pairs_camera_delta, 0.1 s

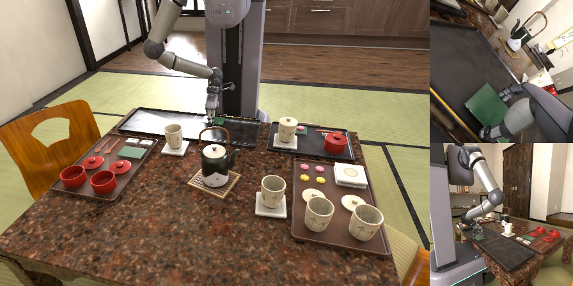R -6 -114 1271, 3 81 58, -25 57 -78, 65, tips 13 1 105, 20 79 105, 5 79 105, -9 35 48. Base. Camera 996, -3 -81 -58

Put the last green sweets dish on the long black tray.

position x=-13 y=-21 z=-22 rotation rx=+0.0 ry=+0.2 rz=+0.1 grip=-1 thumb thumb_x=+0 thumb_y=+1 thumb_z=+0 index index_x=+0 index_y=+0 index_z=+0 middle middle_x=+0 middle_y=+0 middle_z=+0 ring ring_x=+0 ring_y=-1 ring_z=+2
